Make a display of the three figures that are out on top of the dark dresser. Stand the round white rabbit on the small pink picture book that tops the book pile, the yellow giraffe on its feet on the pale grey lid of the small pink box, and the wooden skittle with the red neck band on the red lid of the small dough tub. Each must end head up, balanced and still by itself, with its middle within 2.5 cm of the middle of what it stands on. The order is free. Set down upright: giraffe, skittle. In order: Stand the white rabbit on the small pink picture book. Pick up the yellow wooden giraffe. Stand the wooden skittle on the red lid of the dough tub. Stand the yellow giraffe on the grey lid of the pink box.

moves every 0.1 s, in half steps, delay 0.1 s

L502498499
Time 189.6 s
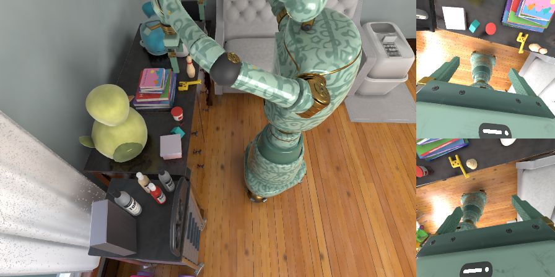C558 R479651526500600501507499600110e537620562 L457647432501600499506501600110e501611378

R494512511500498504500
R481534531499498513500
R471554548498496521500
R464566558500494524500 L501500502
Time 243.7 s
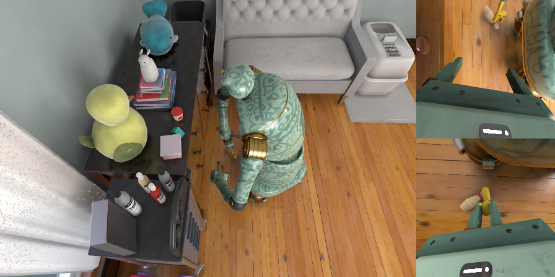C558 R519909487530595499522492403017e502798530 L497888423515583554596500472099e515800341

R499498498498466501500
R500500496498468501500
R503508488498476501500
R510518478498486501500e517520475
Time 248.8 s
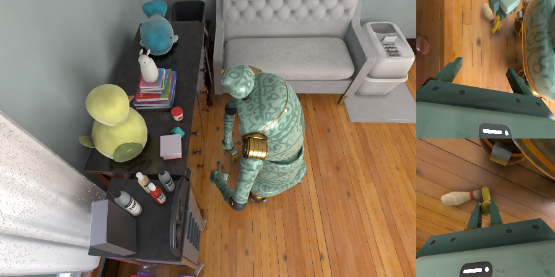C558 R521928483524596514553499415017e515810506 L497888423515583554596500472099e515800341

R493498510503500503500
R498498505
R499500503
hold
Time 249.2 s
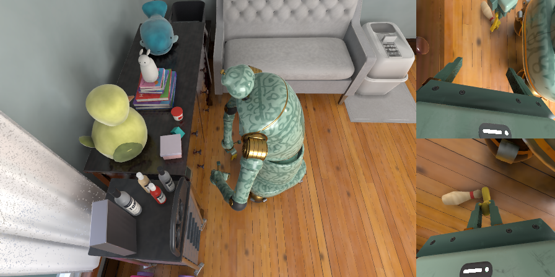C558 R520927485523596516553501415017e514809507 L497888423515583554596500472099e515800341

hold
hold
hold
R500498500503506501500
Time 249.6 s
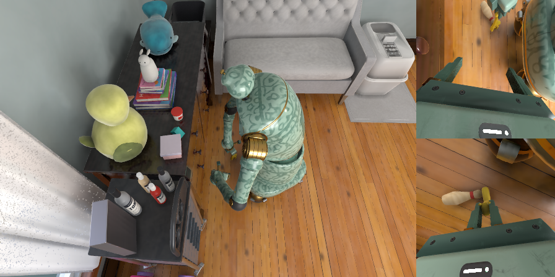C558 R519928485523596516553501415017e515809507 L497888423515583554596500472099e515800341

R498496501505512502500
R498492501
R500486500503502503500
R502484499506500504500
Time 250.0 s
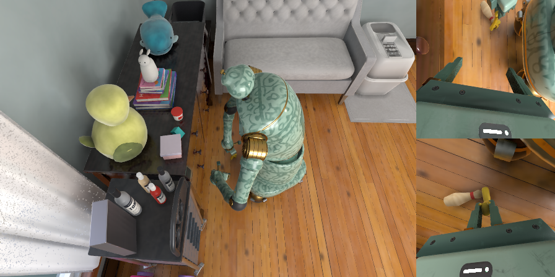C558 R519926485523596517549504413017e514809507 L497888423515583554596500472099e515800341

R500484500509500505500
R500484500511500504500
R501484502511500504500
R501482502509500505500
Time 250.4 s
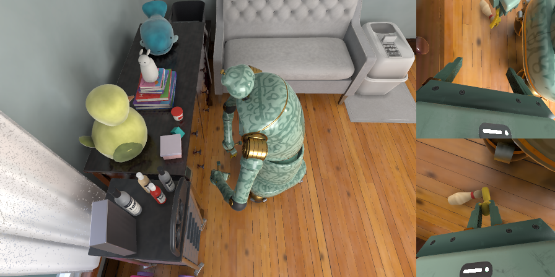C558 R519923485519595523548511413017e512808509 L497888423515583554596500472099e515800341

R499480503509500505500
R495480504
R495478509503500501500
R496476511
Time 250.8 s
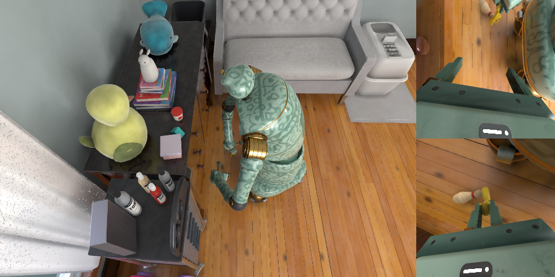C558 R519919486517595528548517414017e510807511 L497888423515583554596500472099e515800341

R494476511
R493476514
R494478511
R493478514e482486519
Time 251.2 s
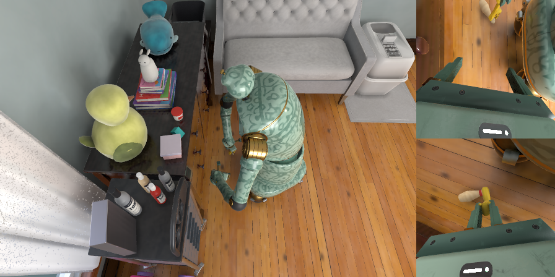C558 R518914488516595528548517414017e507805517 L497888423515583554596500472099e515800341

R493478514
R491478515
R492480517
R492480517
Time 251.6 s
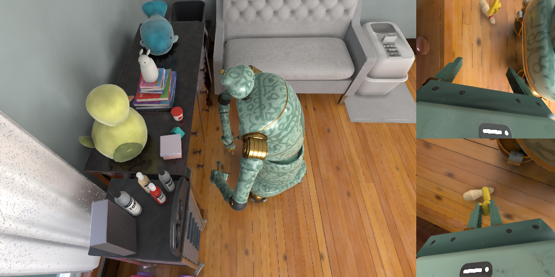C558 R516909492516595528548517414017e504802522 L497888423515583554596500472099e515800341

R493480514
R491482515
R493484514
R492488517
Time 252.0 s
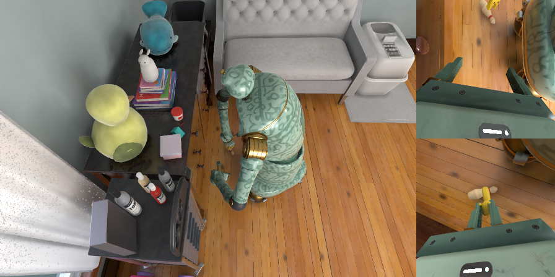C558 R514905495516595528548517414017e502799527 L497888423515583554596500472099e515800341

R488492518
R489496520
R489496520
R489496520
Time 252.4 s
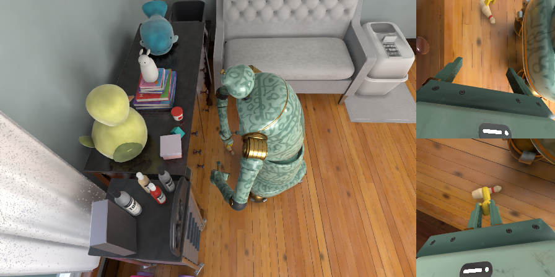C558 R512904499517595528548517414017e501797530 L497888423515583554596500472099e515800341

R489496520
R488498518
R490500517
R490500517
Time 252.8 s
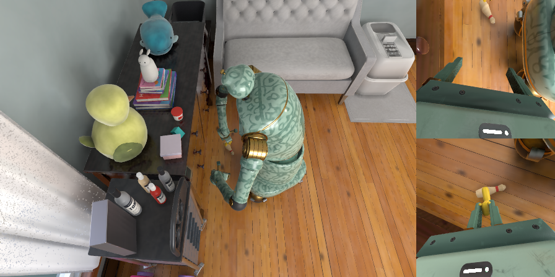C558 R509903503517595528548517414017e500795533 L497888423515583554596500472099e515800341

R490498517
R490498517
R489498516
R489500516
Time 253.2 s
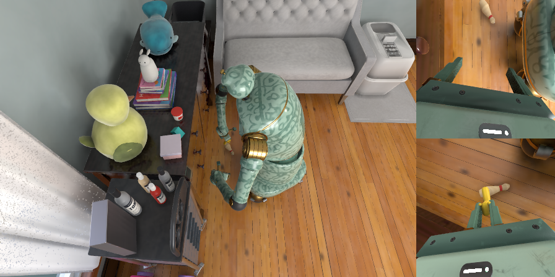C558 R507903507517595528548517414017e500794535 L497888423515583554596500472099e515800341

R491500515
R492498512
R492498512
R493500510
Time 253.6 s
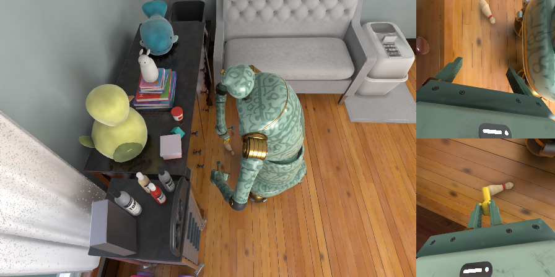C558 R505903510517595528548517414017e500793537 L497888423515583554596500472099e515800341

R495500509
R498498505
hold
hold
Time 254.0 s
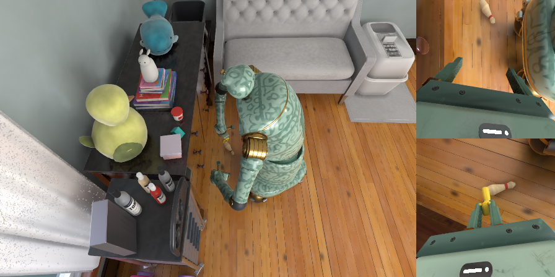C558 R504903511517595528548517414017e500792538 L497888423515583554596500472099e515800341

R515500476498496496500
R531504447495494494500
R542510427491494491500
R547518420489496490500
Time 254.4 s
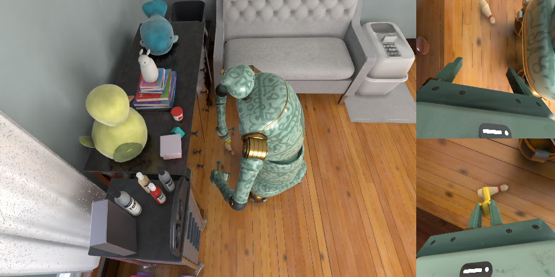C558 R509904504519595526551513415017e500794535 L497888423515583554596500472099e515800341

R547532424487498490500
R539544436486500493500
R524552456489500496500
R514554476495500498500
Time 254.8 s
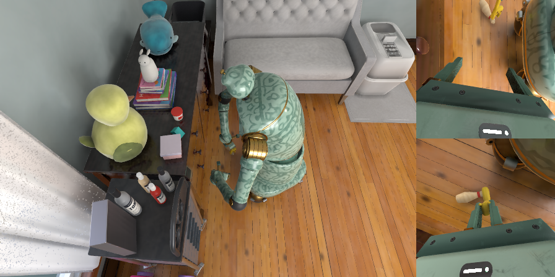C558 R518912489526595518552502415017e504801524 L497888423515583554596500472099e515800341

R507550490497500499500
R501546497
R499536498
R499526498
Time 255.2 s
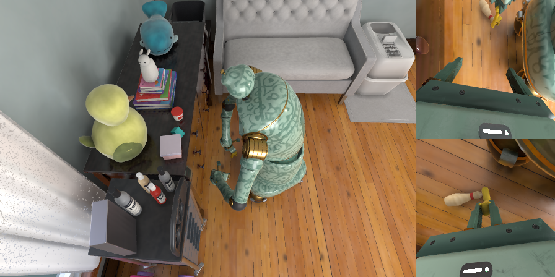C558 R519923487527595516552500415017e511807513 L497888423515583554596500472099e515800341

hold
R500502500
hold
R500500500
hold
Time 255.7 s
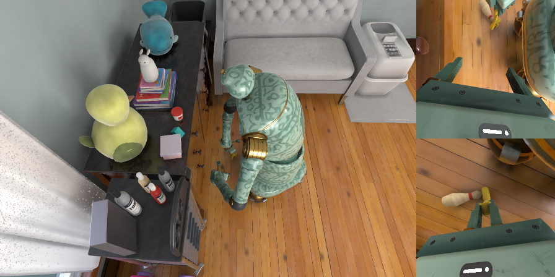C558 R519926487526595516553500415017e513809509 L497888423515583554596500472099e515800341

hold
hold
R500500500
R500502500
R500504500
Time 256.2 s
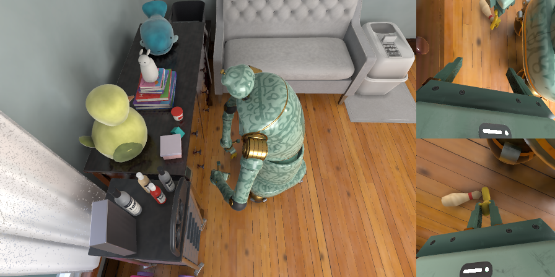C558 R519926487526595516553500415017e513809508 L497888423515583554596500472099e515800341

R501504502
R500504500
R500504500
R502504499
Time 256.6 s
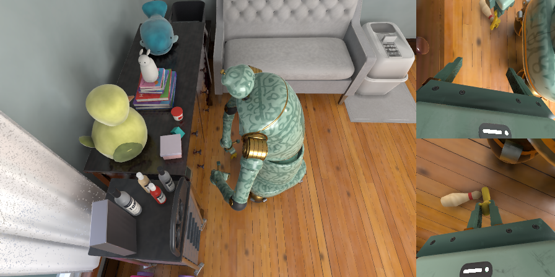C558 R519927487527595516552500415017e514809507 L497888423515583554596500472099e515800341

R500504500
hold
hold
hold
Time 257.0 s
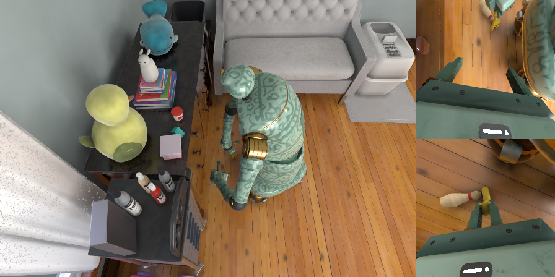C558 R519928487527595516553500415017e515810505 L497888423515583554596500472099e515800341

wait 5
R500498500
hold
hold
R496500502500502500500
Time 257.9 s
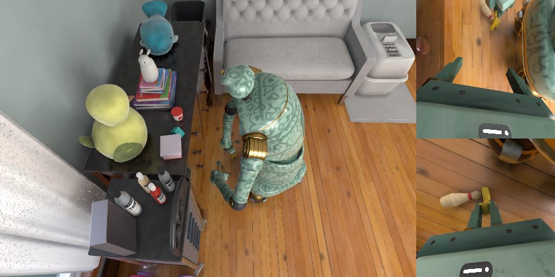C558 R519928487526595516552500415017e515810506 L497888423515583554596500472099e515800341

R491500504500504500500
R491498509
R493498510
R498496505503500503500
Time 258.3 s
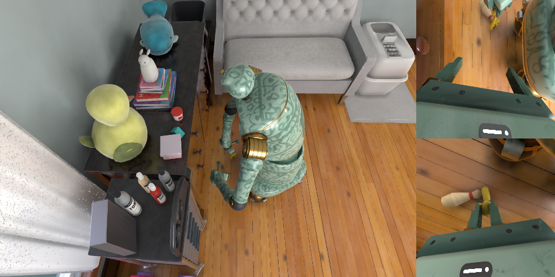C558 R518928488527595516551500414017e515809506 L497888423515583554596500472099e515800341

R500492500509500505500
R502488499511500506500
R502486499514500507500
R502486499514500507500
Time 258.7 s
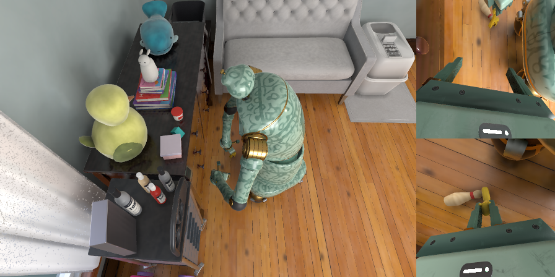C558 R517927488524595520551505414017e514809507 L497888423515583554596500472099e515800341

R501486497515500509500
R501484497515500509500
R500484500514500507500
R499484503511500506500
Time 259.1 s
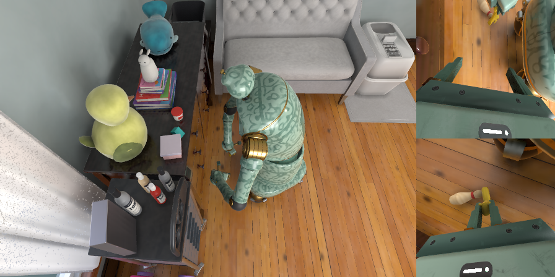C558 R517923488518593531550519415017e513809506 L497888423515583554596500472099e515800341

R496484506509500505500
R497482508506500504500
R497484508503500503500
R498490505
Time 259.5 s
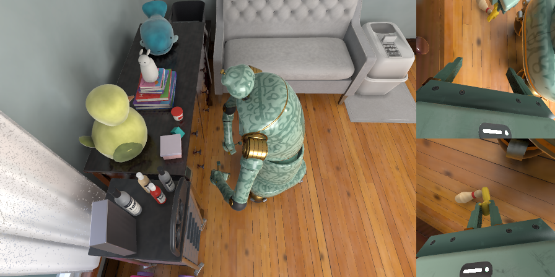C558 R517920489514592537549526417017e511808507 L497888423515583554596500472099e515800341

hold
R500500500502500499500
R500500500
hold
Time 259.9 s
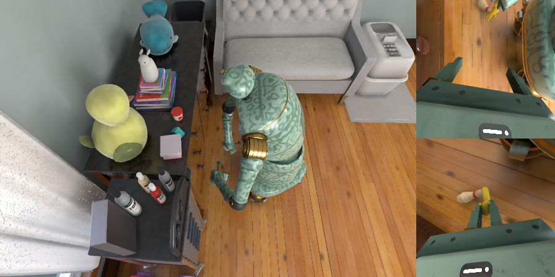C558 R516919490514591538549527417017e511808508 L497888423515583554596500472099e515800341

hold
R497506503495500498500
R495512509489500496500
R495516509489500494500
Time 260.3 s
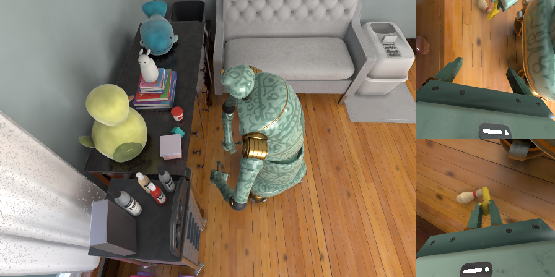C558 R516919490514592537549526417017e511808508 L497888423515583554596500472099e515800341

R494518507488500492500
R496518506488500492500
R495516509489500494500
R495514509488500497500
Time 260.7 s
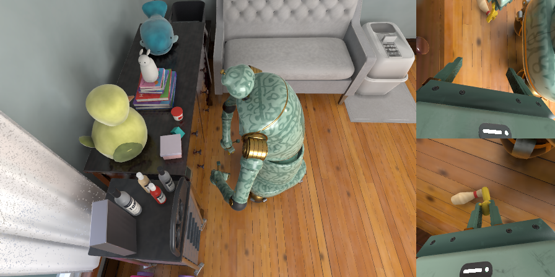C558 R515923492520594529550515415017e512808509 L497888423515583554596500472099e515800341

R493512508488498497500
R483504497487498495500
R472490486484500494500
R447482504486498502500
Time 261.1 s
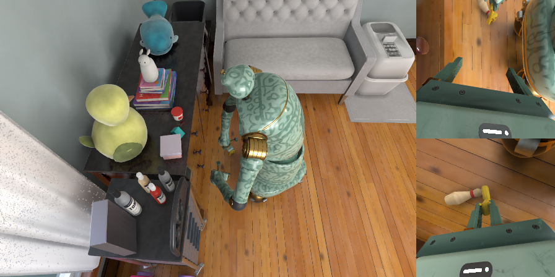C558 R513925492524595519551504414017e512808511 L497888423515583554596500472099e515800341

R426482526488494512500
R430488549490496517500e474476549
R441498564490498517500e485480549
R458508572492498517500
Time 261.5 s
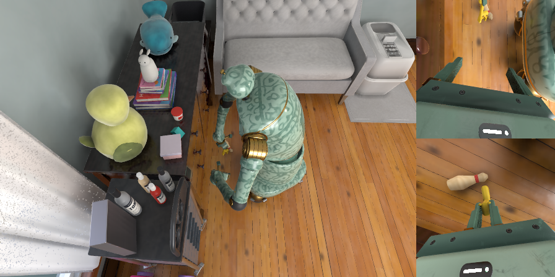C558 R500922497518598511553500415017e506804519 L496888423515583554596500472099e515800341

R473514571493500514500
R487514559493500510500
R495510542496500506500
R507506525498500505500
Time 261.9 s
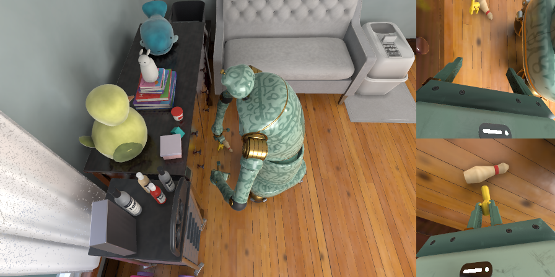C558 R493925511508600505554500416017e508802527 L497888423515583554596500472099e516800341

R514504516
R515502509500500500500
R512498508
R512498508500504500500
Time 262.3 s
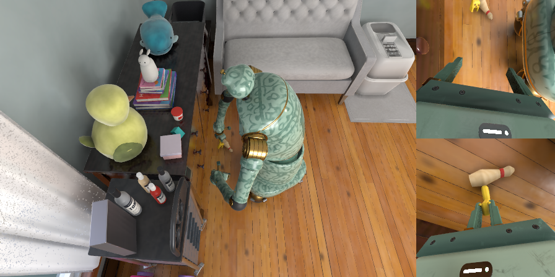C558 R495926515506600504554500416017e509803529 L497888423515583554596500472099e515800341

R513498510500508500500
R514498511500510500500
R514500511500510500500
R516500511500510500500
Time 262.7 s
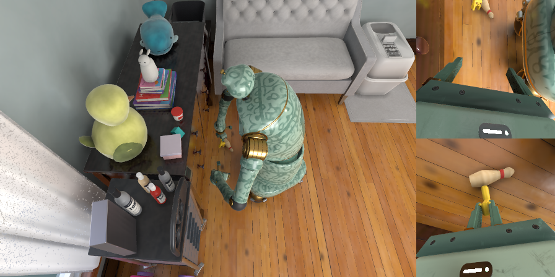C558 R498926518507600504550500413017e511802531 L497888423515583554596500472099e515800341

R516498511500510500500
R514498511500510500500
R513500510500510500500
R515500509500510500500
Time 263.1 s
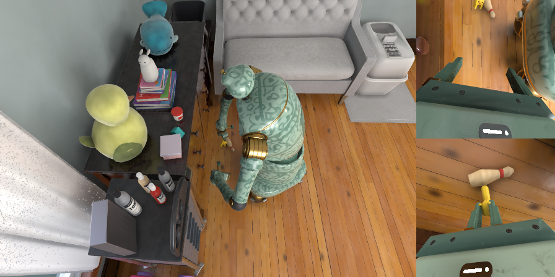C558 R501926520507600503543500410017e513802534 L497888423515583554596500472099e515800341

R516498511500510500500
R517498510500510500500
R514496507500510500500
R498482501
